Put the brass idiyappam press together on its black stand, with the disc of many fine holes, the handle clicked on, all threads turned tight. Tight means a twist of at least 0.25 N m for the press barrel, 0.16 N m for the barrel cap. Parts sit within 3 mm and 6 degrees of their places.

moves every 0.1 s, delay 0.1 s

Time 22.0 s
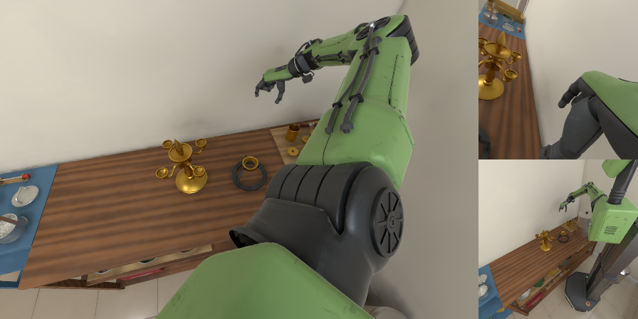C556 R527627414483598505411482542045t516506624i516588625m506543574r490540566e565550341

R523510533506535510500
R524509532506534510500
R525508530505534510500
R525506529505534510500
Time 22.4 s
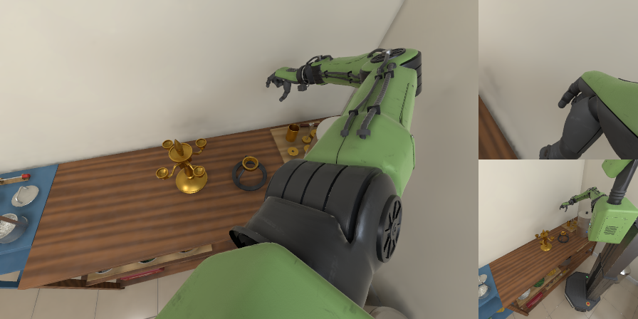C556 R537631428475594523446467578045t516506624i516588625m506543575r490540566e572560336

R525505527505534511500
R526504525504534511500
R527502523504534512500
R527501520505534512500
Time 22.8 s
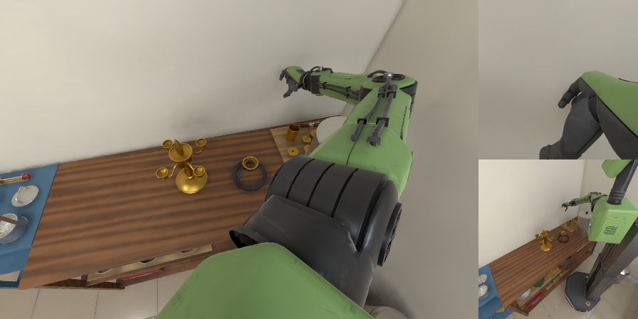C556 R548633439476588540495458590045t516506624i516588625m506543575r490540566e573570333

R527500517505534512500
R527498513504534512500
R527496510505534512500
R526495507505534512500
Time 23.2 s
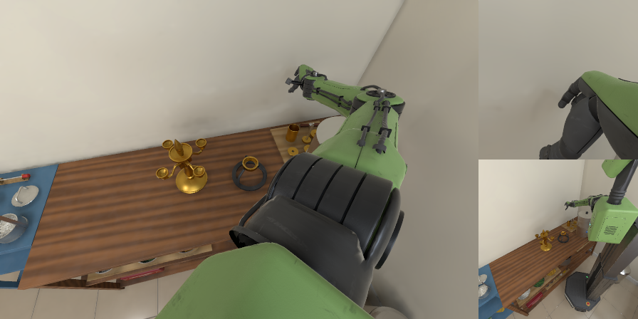C556 R561632445484582556546456577045t516506624i516588625m506543575r490540566e571578332

R526495503505533512500
R525493499505533512500
R524490495505534512500
R522489491504534511500
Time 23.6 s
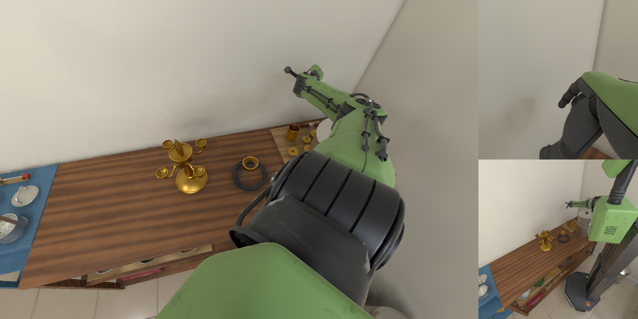C556 R572630446500576565584465541045t516506624i516588625m506543575r490540566e564584334

R521489487504534511500
R519489482504534511500
R517487479504534511500
R514485476503534510500
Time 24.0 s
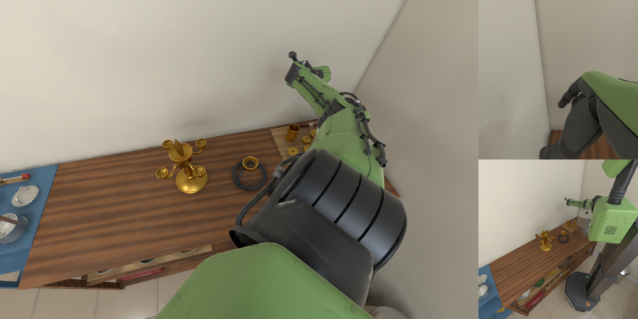C556 R580625440520574565598480493045t516506624i516588625m506543575r490540566e557585338

R511484473502534510500
R508483469502534510500
R506482467501535510500
R503481466500534510500
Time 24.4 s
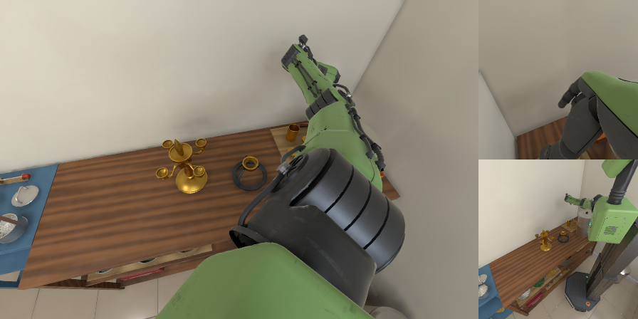C556 R585618427538576552584495446045t516506624i516588625m506543575r490540566e551581342

R500481466499532509500
R499484471499525507500
R499487479499518505500
R500492488499510502500
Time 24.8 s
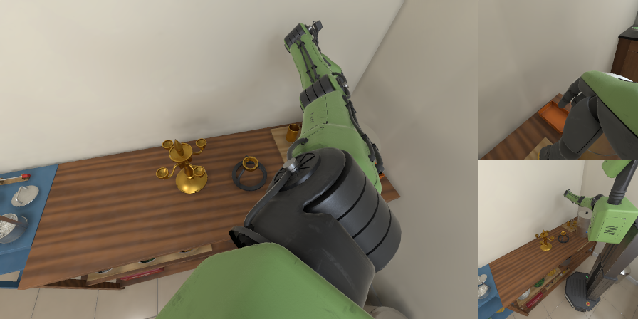C556 R584612415546582535559502419045t516506624i516588625m506543575r490540566e547576346

R501497495500504501500
R501500498500501500500
hold
hold
